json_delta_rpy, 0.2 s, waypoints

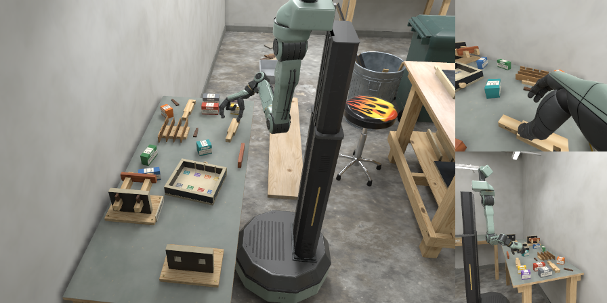R 343 -265 110, 16 47 -87, 99 -10 12, 66, tips 20 13 149, 30 99 150, 8 99 150, -14 48 80. Base. Camera 182 1457 1237, 8 -78 -62, -99 -10 0

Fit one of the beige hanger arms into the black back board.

{"arm": {"position": {"x": -9.5, "y": -27.1, "z": -28.7}, "rotation": {"roll": -7.4, "pitch": 2.5, "yaw": -5.2}, "thumb": {"thumb_x": 0.1, "thumb_y": -0.3, "thumb_z": 0.0}, "index": {"index_x": -0.2, "index_y": -0.6, "index_z": 0.0}, "middle": {"middle_x": 0.0, "middle_y": 0.6, "middle_z": -0.1}, "ring": {"ring_x": 0.0, "ring_y": 0.0, "ring_z": -0.7}}}
